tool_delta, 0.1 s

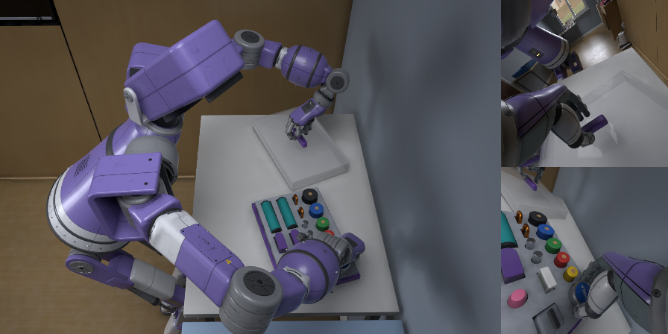R 238 1090 627, 0 100 0, 70 0 72, 43, tips 15 15 125, 23 73 125, 6 73 125, -10 43 56. L 157 1062 1084, -1 100 0, 92 1 39, 30, tips 15 -24 125, 24 -69 125, 6 -69 125, -10 -40 66. Base. Camera 1141, 0 75 66, 100 0 0

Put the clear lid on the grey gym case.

R500500501500500500485t501513498i499495499m500493498r500500500 L500500505500500500499t500500500i500500500m500500500r500500500 B500500500
